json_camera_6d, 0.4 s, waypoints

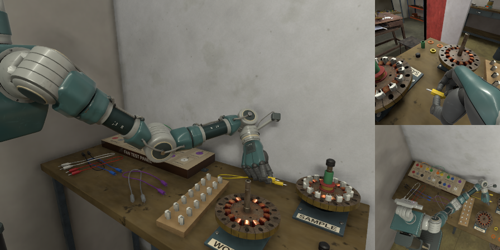R 260 178 732, 46 89 3, -43 26 -86, 2, tips 18 34 106, 18 57 108, 7 44 67, -10 42 60, -22 41 54. Base. Camera 439, -3 -96 -28
{"arm": {"position": [0.260, 0.178, 0.732], "rotation": [0.774, -0.387, -0.501, -0.432, 0.256, -0.865], "gripper": 0.002, "thumb": [0.018, 0.034, 0.106], "index": [0.018, 0.057, 0.108], "middle": [0.007, 0.044, 0.067], "ring": [-0.010, 0.042, 0.060], "little": [-0.022, 0.041, 0.054]}, "base": [0.000, 0.000, 0.000]}

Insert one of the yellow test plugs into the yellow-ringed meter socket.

{"arm": {"position": [0.262, 0.083, 0.709], "rotation": [0.707, -0.507, -0.493, -0.413, 0.270, -0.870], "gripper": 0.000, "thumb": [0.019, 0.041, 0.103], "index": [0.020, 0.051, 0.104], "middle": [0.007, 0.045, 0.063], "ring": [-0.010, 0.043, 0.056], "little": [-0.022, 0.042, 0.052]}, "base": [0.000, 0.000, 0.000]}
